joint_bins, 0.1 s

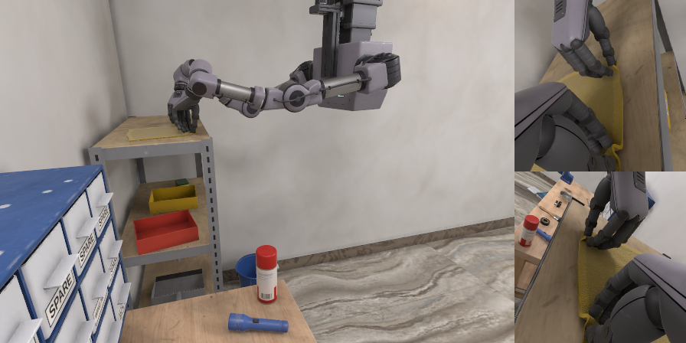R joints 61 6 69 39 -108 -47, 667 -228 1313, 0 0 -100, 48 88 0, 6, tips 15 35 125, 21 58 125, 5 55 125, -11 53 122, -30 57 110. L joints 72 -14 33 -155 83 127, 674 -80 1313, 0 0 -100, -39 92 0, 8, tips 14 -33 125, 21 -56 126, 5 -57 125, -12 -55 122, -30 -55 110. Torso joints 680. Base. Camera 904 989 1492, -40 -86 -31, -90 43 -2

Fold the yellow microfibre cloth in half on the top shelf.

128 128 128 128 128 128 0 128 128 128 128 127 128 128 127 128 129 126 128 128 127 128 128 128 129 128 129 128 1 128 127 128 128 130 128 128 129 128 128 129 128 128 130 127 128 128 128 128
